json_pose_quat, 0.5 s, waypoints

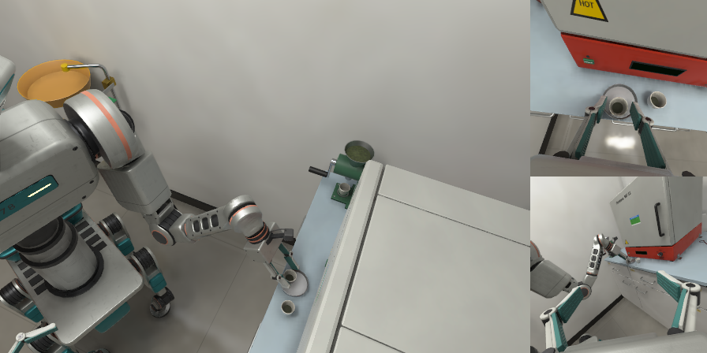R 466 -87 204, 21 96 -17, 96 -24 -15, 144. L 630 435 36, 55 17 -82, 29 -96 0, 52. Camera 839 61 1024, -40 47 -79, 72 69 4
{"right": {"position": [0.466, -0.087, 0.204], "rotation": [0.441, -0.630, -0.432, -0.472], "gripper": 0.144}, "left": {"position": [0.630, 0.435, 0.036], "rotation": [0.044, -0.944, -0.139, -0.297], "gripper": 0.052}}

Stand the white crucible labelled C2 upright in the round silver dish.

{"left": {"position": [0.639, 0.399, 0.080], "rotation": [0.004, -0.945, -0.007, -0.326], "gripper": 0.066}}
